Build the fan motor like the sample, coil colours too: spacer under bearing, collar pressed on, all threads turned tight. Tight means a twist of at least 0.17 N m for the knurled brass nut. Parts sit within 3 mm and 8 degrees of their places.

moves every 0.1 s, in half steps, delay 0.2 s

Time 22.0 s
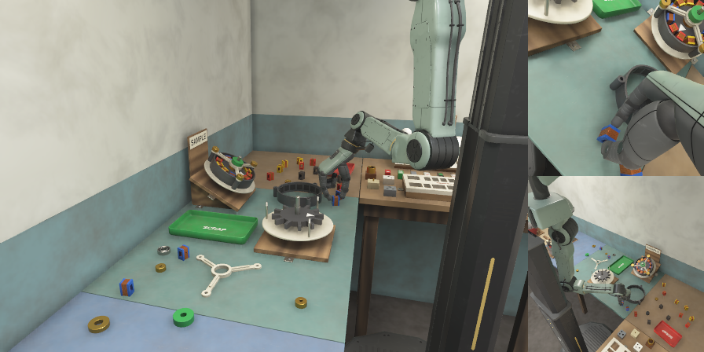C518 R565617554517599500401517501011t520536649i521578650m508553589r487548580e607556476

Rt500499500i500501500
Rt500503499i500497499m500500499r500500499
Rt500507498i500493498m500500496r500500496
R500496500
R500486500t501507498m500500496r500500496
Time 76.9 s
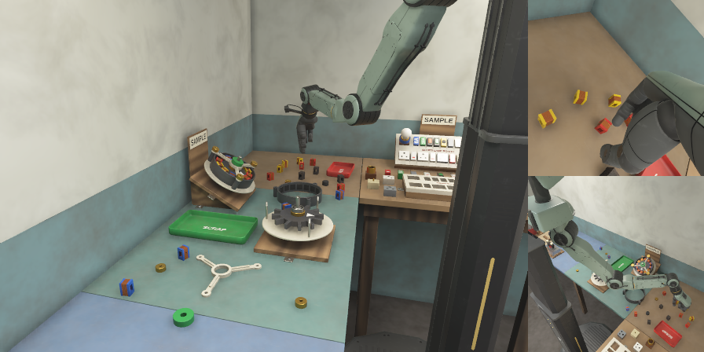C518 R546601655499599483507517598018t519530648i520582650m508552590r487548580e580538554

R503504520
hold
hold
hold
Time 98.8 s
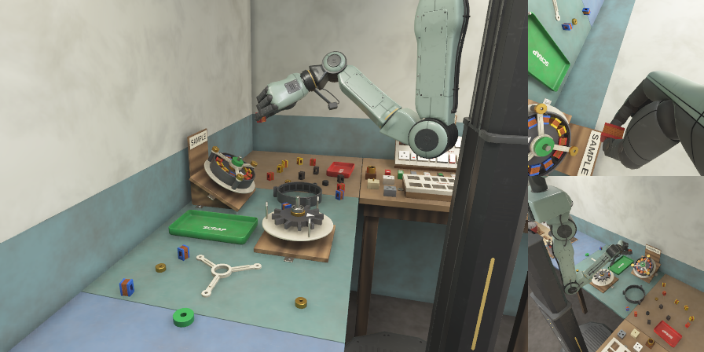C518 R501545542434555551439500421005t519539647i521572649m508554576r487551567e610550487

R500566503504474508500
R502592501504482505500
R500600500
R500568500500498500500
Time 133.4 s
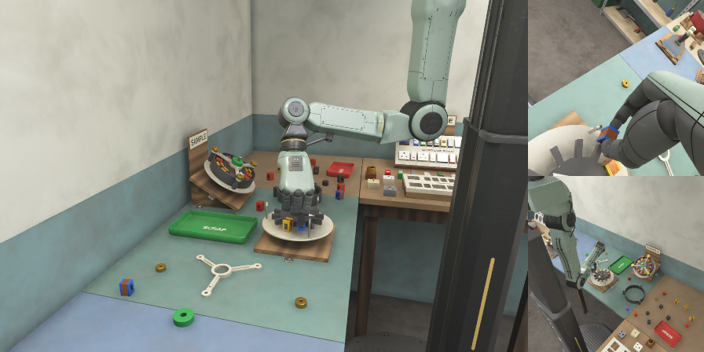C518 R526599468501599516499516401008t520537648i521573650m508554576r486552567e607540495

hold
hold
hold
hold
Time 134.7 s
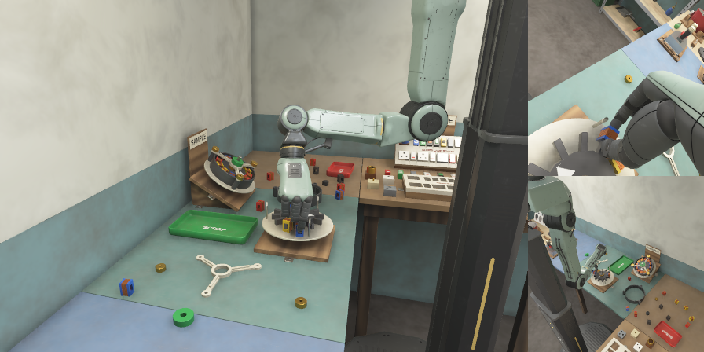C518 R526602470500599516499516401008t520537648i521574650m508554576r486552567e607540495

R500498513494500501500
R500498513493500500500
R500498513493500500500
R499498512t500506499i501492498
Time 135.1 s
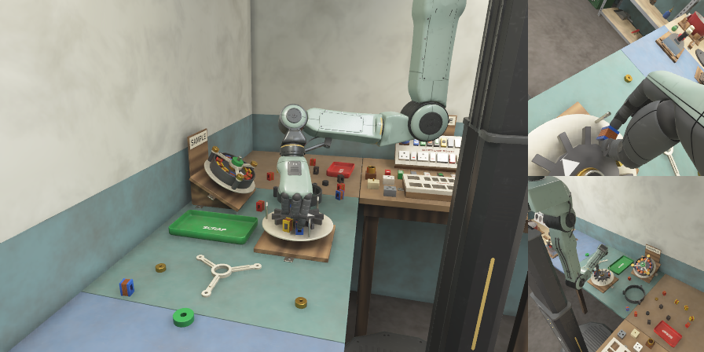C518 R526602473500599512499512401007t521537648i521574650m508554576r486552567e607540494

R500500510498500499500
R501500508
R500500507
hold
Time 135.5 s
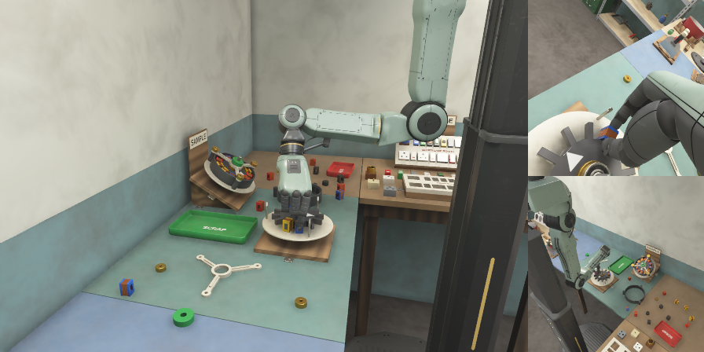C518 R526601475500600510499510400007t520538648i521574650m508554576r486552567e607540494

R500500503
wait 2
Rt500503499i501493498
Rt500501500i500498500
Rt500499500i500501500
hold
Rt500499500
Rt500498500i500500499
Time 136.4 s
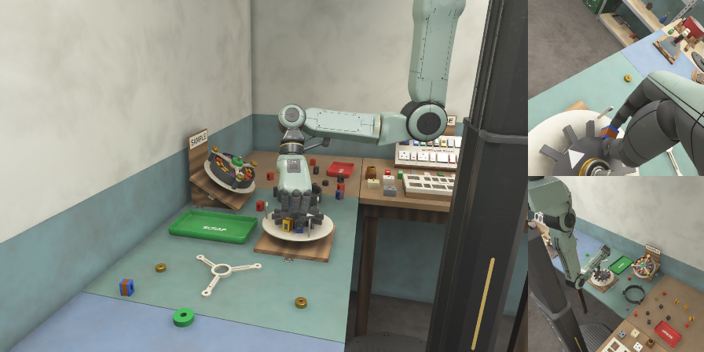C518 R526601476500600510499510400009t520538648i521577651m508554576r486552567e606540494

Rt500496500i499502500
Rt500493500i499507499m500499503r500498503
Ri499507499m500498505r501497507
Ri500504499m500499509r501497508
Rm500499509r500499507
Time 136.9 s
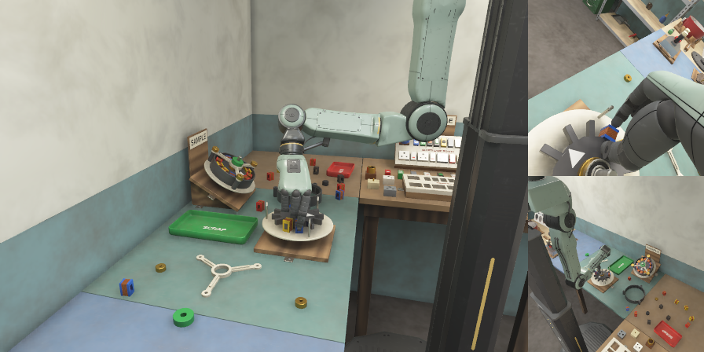C518 R526601476500600510499510400017t520531648i520583650m508553579r486550571e606540494

Ri500499500m500500507r500500505
R500496500m500500503
R500474500m499501502r500500502
R500448503499502502500t500499500
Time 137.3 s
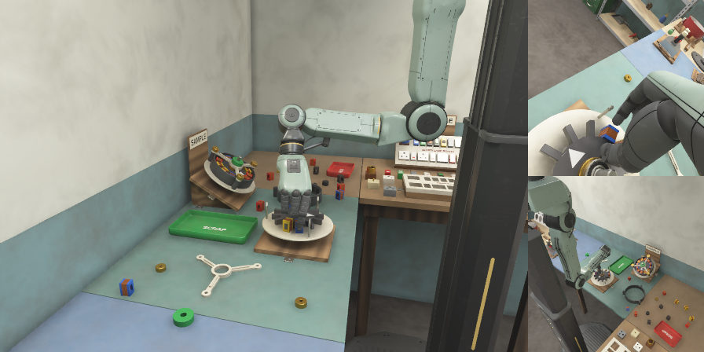C518 R526601476500600510499510400018t520530648i520584650m508552588r487549578e606540494

R508428516500506500500
R516422535500510500500m500500501
R528440559501516498500
R536468581501522498500
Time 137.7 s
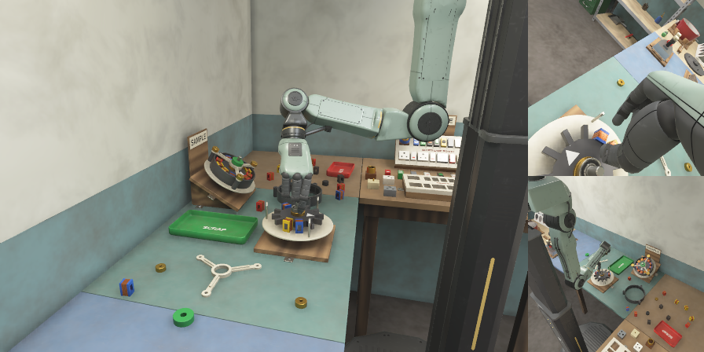C518 R527587480499600510495509401019t520530648i520583650m508552589r486549579e608540494

R540492589501526498500
R540508589504526498500
R540516589504524498500
R539518588504524498500
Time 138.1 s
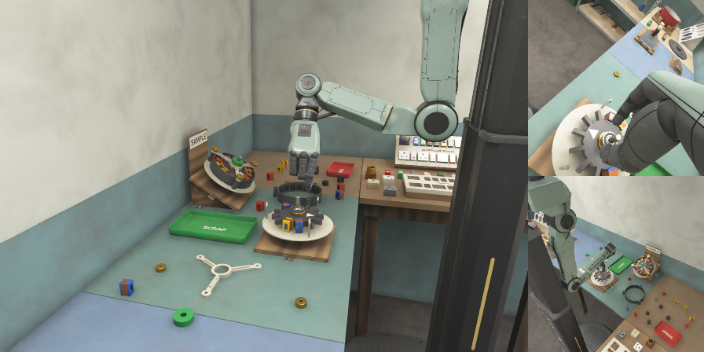C518 R536583498501600510477510403019t520529648i520583650m508552589r486549579e614540489

R539520588504526498500
R540520589505526496500
R541520592505524496500
R539520593504526498500
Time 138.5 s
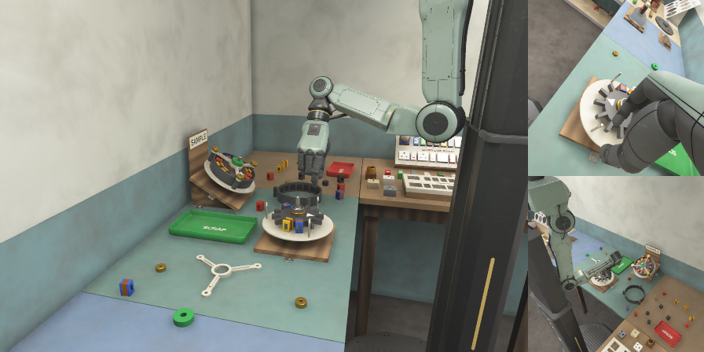C518 R545587517504599510458511410019t520529648i520583650m508552589r486549579e613539484

R539520593502526497500
R541520592502526497500
R542520593505526496500
R542520593505526496500
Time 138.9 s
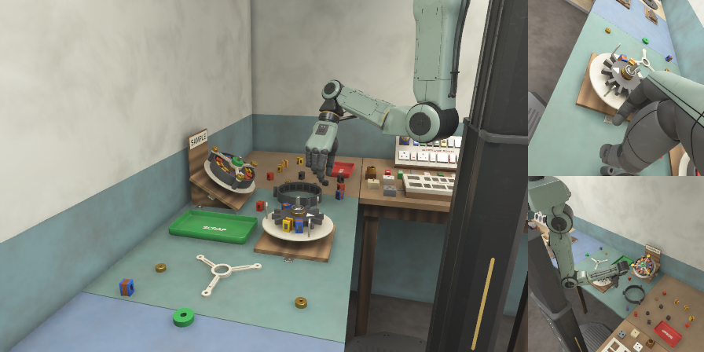C518 R554591537507599509442511420019t520529648i520583650m508552589r486549579e607540486

R541518594502526497500
R541518594502526497500
R541520594504526498500
R541520594504526498500
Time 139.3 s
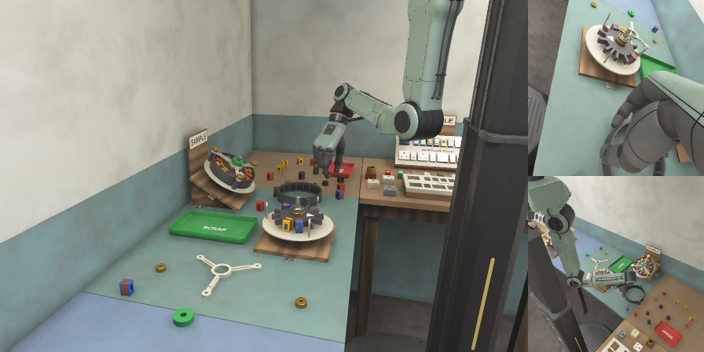C518 R563595558510599509427513433019t520529648i520583650m508552589r486549579e602541496

R541518592502526497500
R539518590502526497500
R534516577502522497500
R526512558502516497500
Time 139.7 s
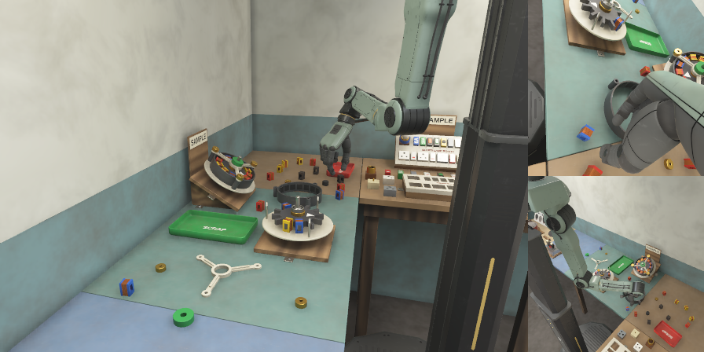C518 R572600578513599507415515449019t520529648i520583650m508552589r486549579e600540509

R514506531
R504502511501502498500
hold
hold
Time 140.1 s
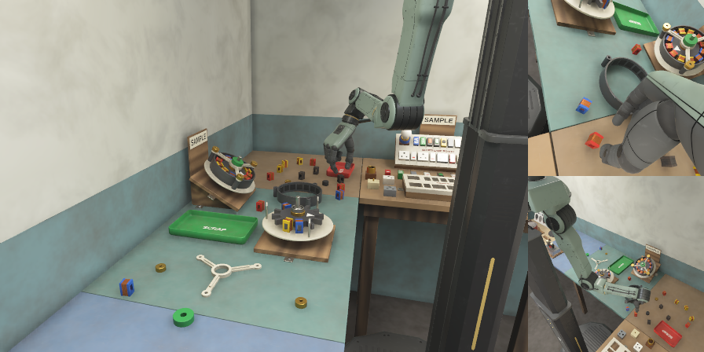C518 R576601586514599507412516455019t520529648i520583650m508552589r486549579e600538515

R500524497
R500550497
R501556498
R500548500503500500500
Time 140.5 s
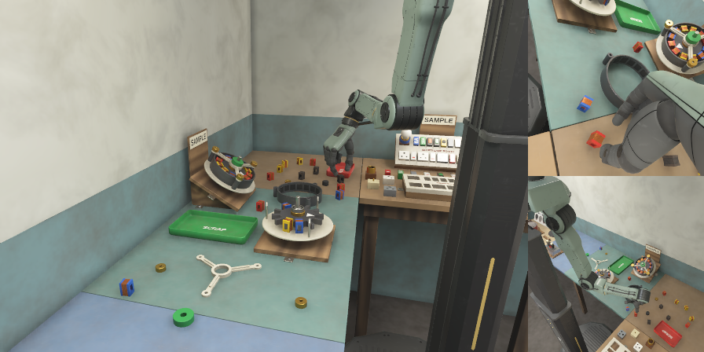C518 R576607586515599507412516455019t520529648i520583650m508552589r486549579e600539515

R500540500
R500530497
R500514500
R500504500
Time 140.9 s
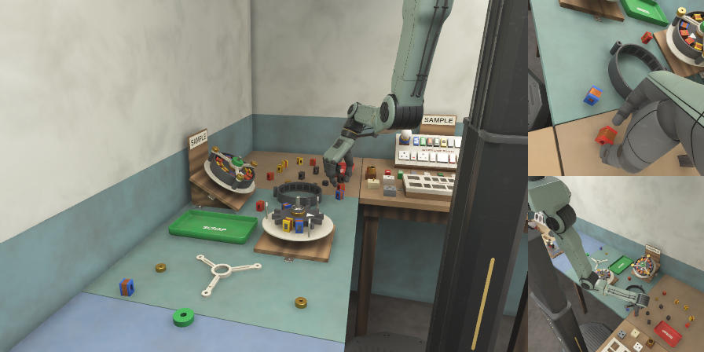C518 R576616586515599508412517456019t520529648i520583650m508552589r486549579e600538516

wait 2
Rt500501500
R501498498t500504500i500497500
hold
Rt499504500i500497500
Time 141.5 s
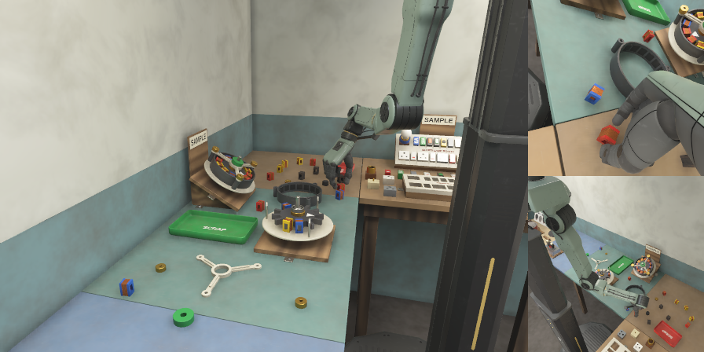C518 R576617586515599508412517456019t520530648i520583650m508552589r486549579e600538515

R500500500t499503500i500497500
Rt500503500i500497500
Rt500503500i500496500
Rt500503500i500496500
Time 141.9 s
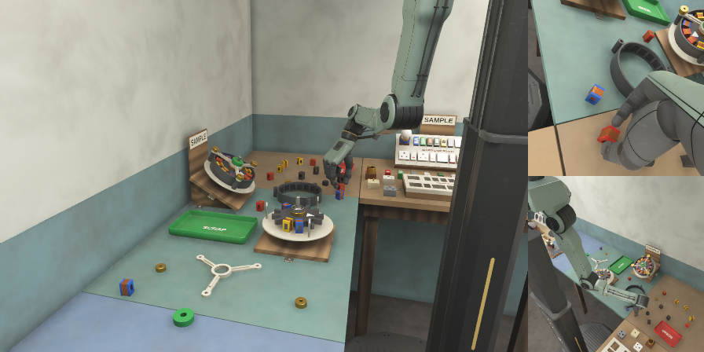C518 R576616586515599508412517456012t519535648i520579650m508552589r486549579e600538515

Rt500503500i500496500
Rt500503500i500496500
R500496500t500501499i500498499
R498488499t501505498i501495498m500500497r500500497
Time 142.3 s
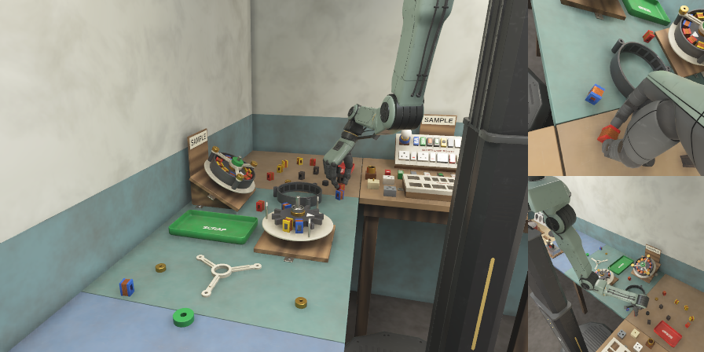C518 R576616585515599508412517456008t519537649i521576650m508552590r486549579e600538515

R495468496500502500500t501506498i501494498m500500496
R487450490500504500500r500500496
R465442476500510500500m500500496r500500497
R440444459499518502500m500500496r500500497
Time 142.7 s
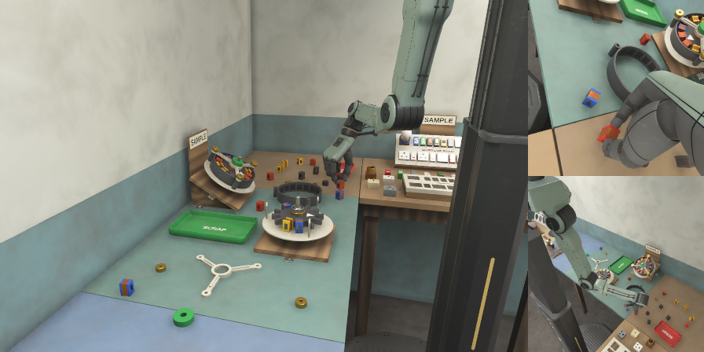C518 R575610585515599508411517457007t519538648i521575649m508552586r486549576e600539513

R425450450499522502500m500500496r500500497
R420456446500524500500m500500496r500501497
R420460446500524500500
R420462446499526502500m500500496r500501497
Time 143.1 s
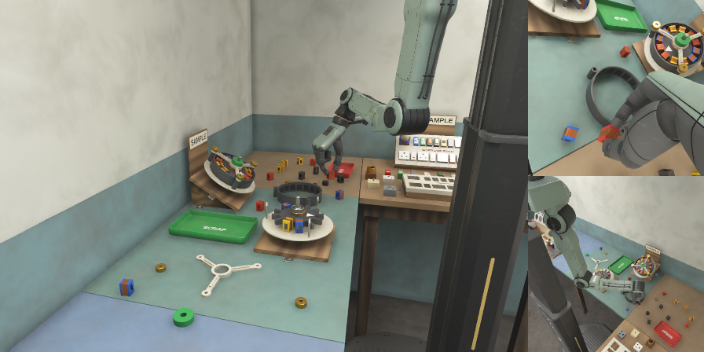C518 R560598575516598506406517471007t519538648i521575649m508553581r486549572e600540502

R423464443498526503500
R426464438499524502500m500501497r500501497
R431462432499526502500
R434462429499526502500
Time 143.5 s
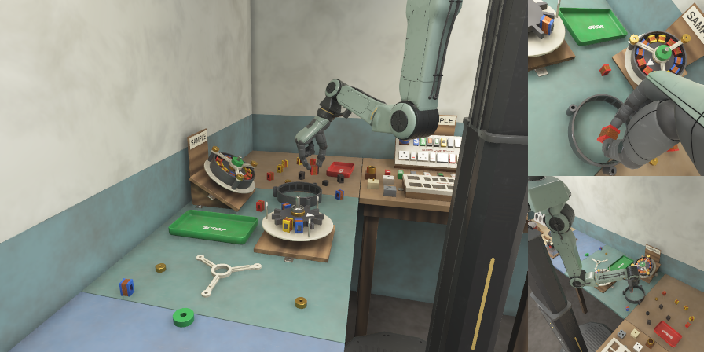C518 R543590562517598503402518490007t519538648i521575649m508553577r486550569e602541494

R439462425500526503500
R444462422500526503500
R448462423498524503500
R453464424498524503500
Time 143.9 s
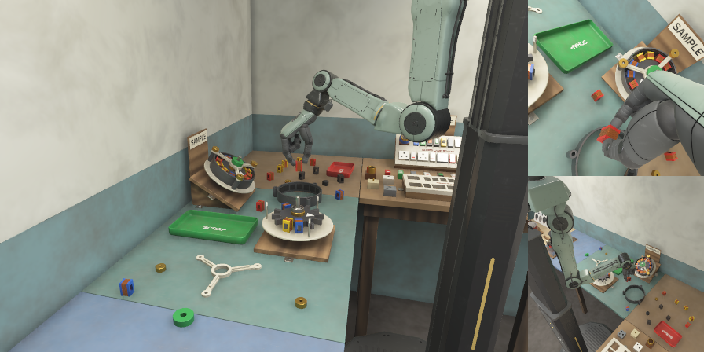C518 R529581546517599500402517510008t519538648i521575649m508554576r486551568e608540489

R456464423499524502500
R458466423499522502500
R463466424499522502500
R464466425497522500500
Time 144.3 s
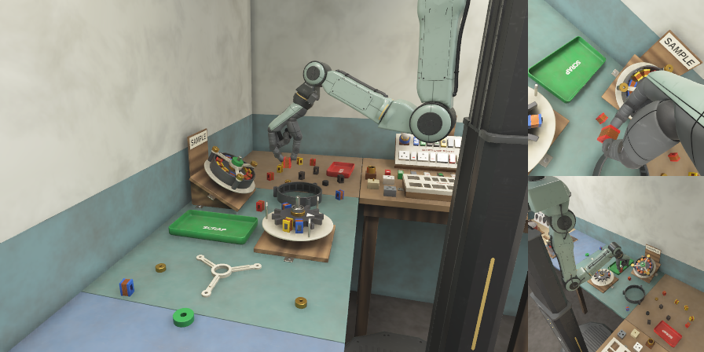C518 R519573528516599497405516527008t520538648i521575649m508554576r486551568e612540490

R466466423497522500500
R467468422499522502500
R469470426499520502500
R475476441498516499500
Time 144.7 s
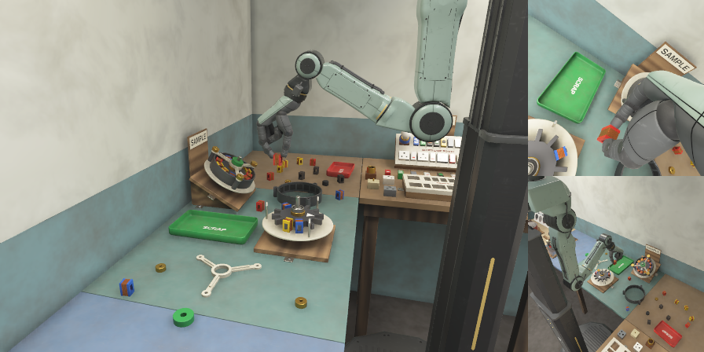C518 R511566511515599494411516543008t519538648i521575649m508554576r486551568e609540493

R483482459498512499500
R492492481
R498498496
hold
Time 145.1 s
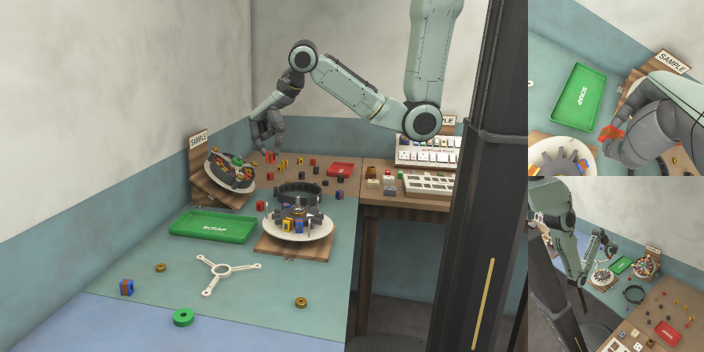C518 R507562502514599493415516551008t520538648i521575649m508554576r486551568e603541494

hold
hold
R500510500e500510500
R500524500e500526500
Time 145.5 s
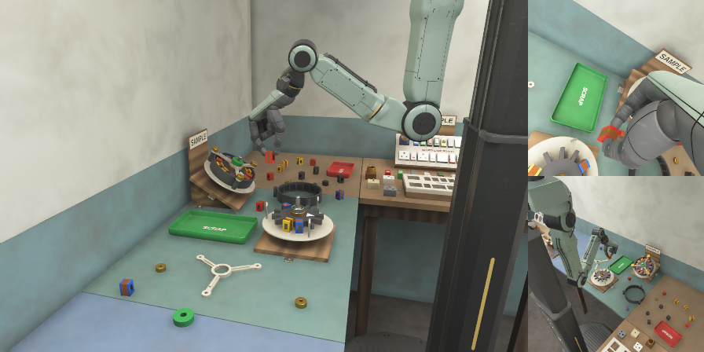C518 R507562502514599492415516551008t520538648i521575649m508554576r486551568e603541494

R500536500e500538500
R500546500e504540501
R500550500e507540500
R500544500e503540500
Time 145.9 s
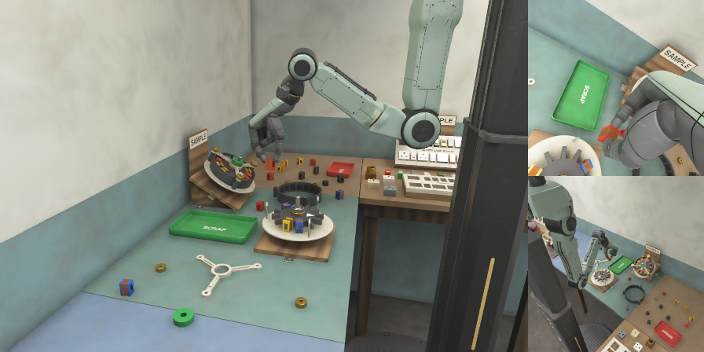C518 R507570502514599492415516551008t520538648i521575649m508554576r486551568e603548494

R500538500e500540500
R500536500e500540500
R500538500e500540500
R500540500e500540500
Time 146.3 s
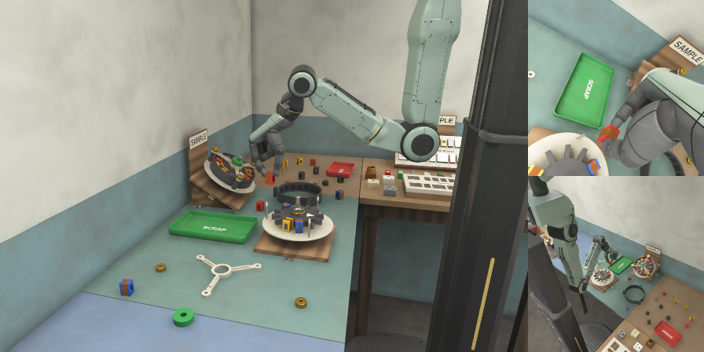C518 R507579502514599492415516551008t520538648i521575649m508554576r486551568e604556494

R500540500e500540500
R500538500e500540500
R500534500e497540500
R499526502e493540500
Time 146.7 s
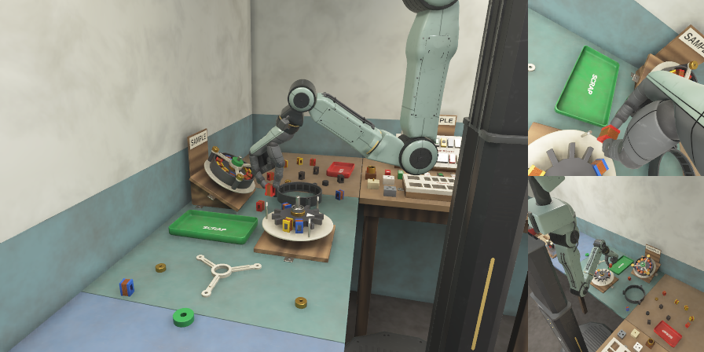C518 R507588502514599492415516551008t520538648i521575649m508554576r486551568e604565494

R499512502e494524501
R500502500
hold
hold
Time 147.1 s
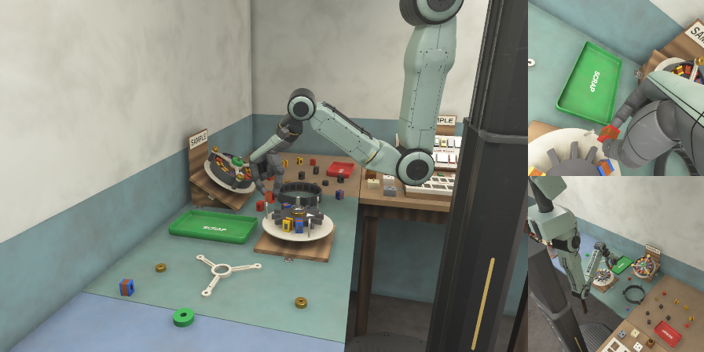C518 R507591502514599492415516550008t520538648i521575649m508554576r486551568e603571494

hold
R500514500
R500528500
R502534501
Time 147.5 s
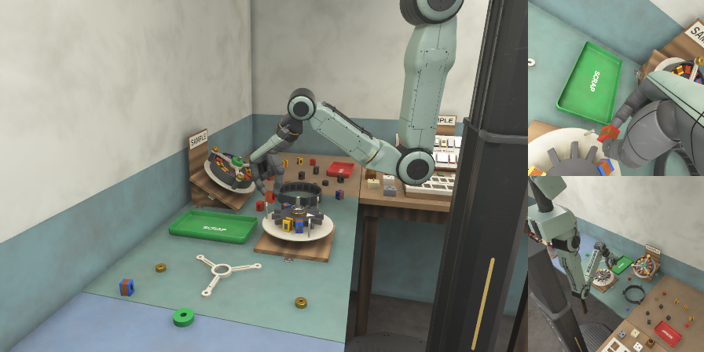C518 R507593502514599492415516551008t520538648i521575649m508554576r486551568e603570494

R502532501
R502530501499500502500
R500526500
R500514500
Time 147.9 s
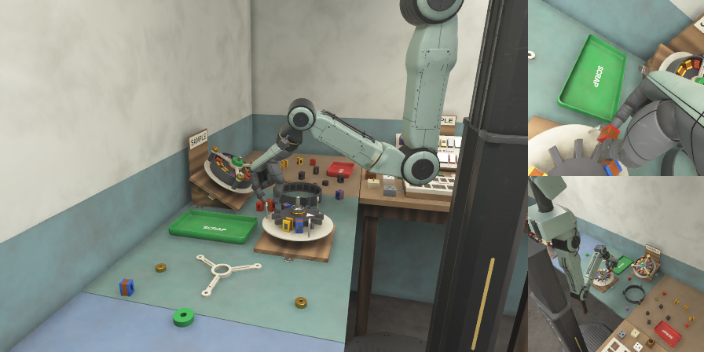C518 R507600502514599492415516550008t520538648i521575649m508554576r486551568e607570494

R500504500500500500500
hold
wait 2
R501500498501502498500
R502500497503504500500
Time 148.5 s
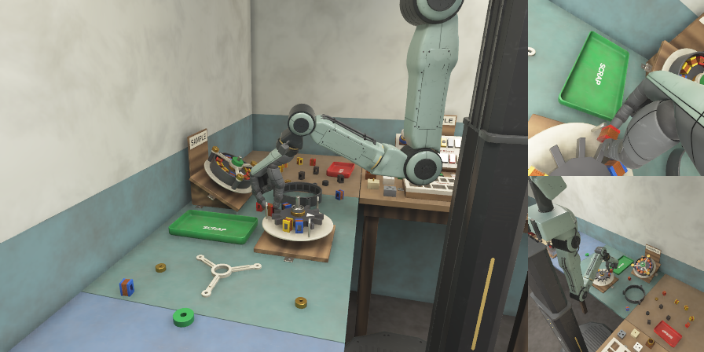C518 R507602502514599491415516550008t520538648i521575649m508554576r486551568e608570494

R505500496
R506500495
R508502496
R509502494
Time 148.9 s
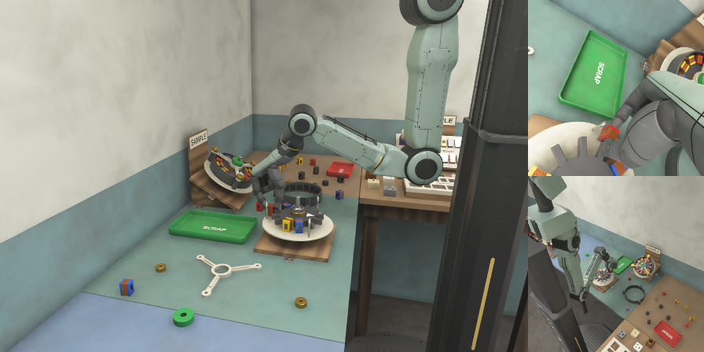C518 R508602501514599492416516552008t520538648i521575649m508554576r486551568e608570495

R509500494
R511500496
R512500494502500501500
R510500493504500505500
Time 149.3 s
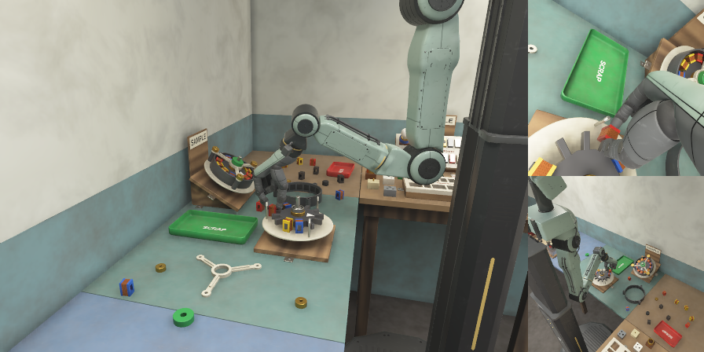C518 R510602500514599492416516552007t520538648i521575649m508554576r486551568e611570495

R510498493505500506500
R512498494504500508500
R510500493504500505500
R510500493t502505499r500501499
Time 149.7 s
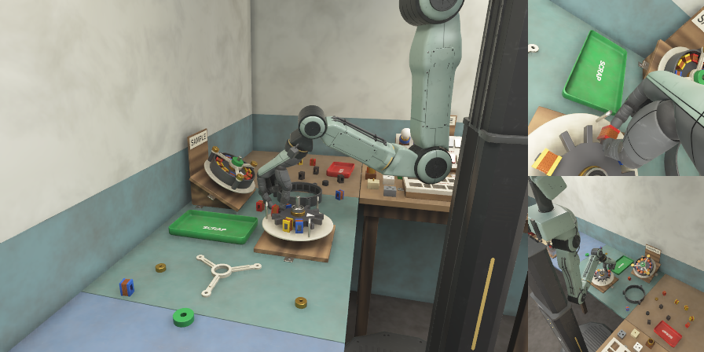C518 R512602499509599496416510553007t520539648i521576650m508554576r486551568e616570496

R508500496502500501500t502504500
R505500496
Rt501503499
Rt500504499i501492498
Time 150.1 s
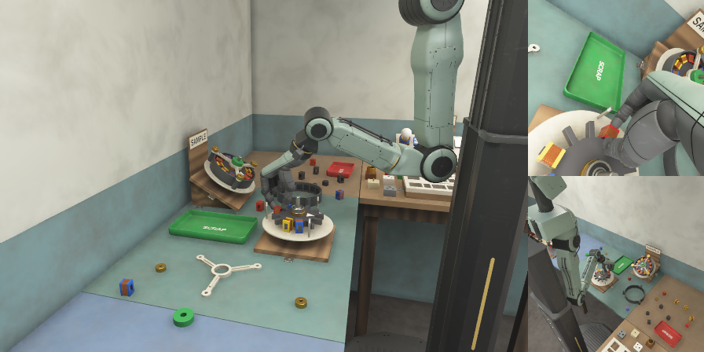C518 R514601498508600497415509553006t520540648i521576650m508554576r486552567e618569496

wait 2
Rt500502499i500496499
Rt501500500i501500500
Rt500499500i500501500
Rt500499500
Rt500498500i500501500
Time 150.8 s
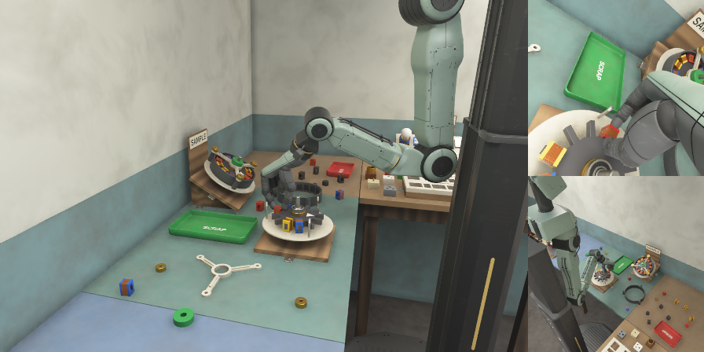C518 R514601498508600497415509553007t520540648i521577650m508554576r486552567e618569496

Rt500498500i500501500
Rt500494500i499504499m500500501r500500501
Rt500490501i499504500m500499506r500498506
Rt499489501m500500507
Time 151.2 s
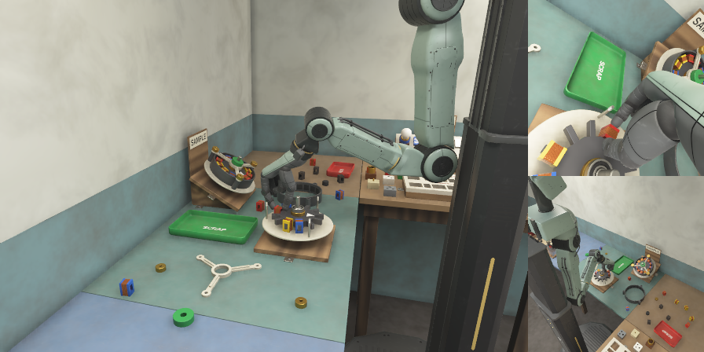C518 R514601498508600497415509553009t520538648i521579650m508554576r486552567e618569496

Rt499495501m500499505r500499506
Rm500500503r500499506
Rm500500503r500499506
R502486501
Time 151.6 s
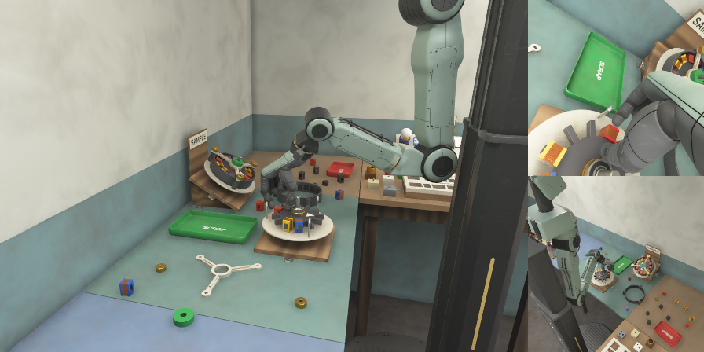C518 R514601498508600497415509553018t520530648i520583650m508553583r486550574e618569496

R502458504500498500500t499498500m500500503
R499444522500492500500m500500503r500500501
R495450549498486499500
R495460569498480499500t500501500m500500503
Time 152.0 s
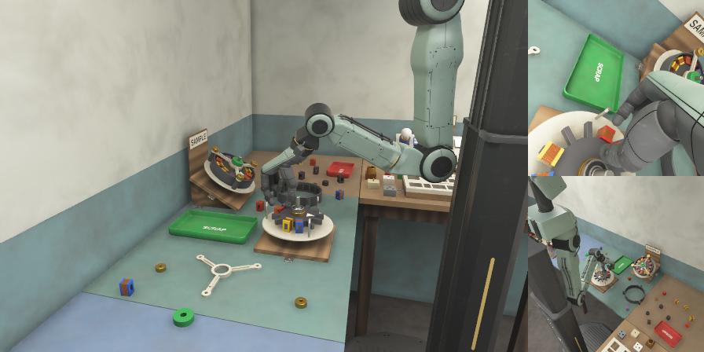C518 R514596499508600497415509551020t519529649i520583650m508552586r486549579e616570495

R496474575500478500500
R496488575500480500500
R497496576501480498500
R498498579501478498500
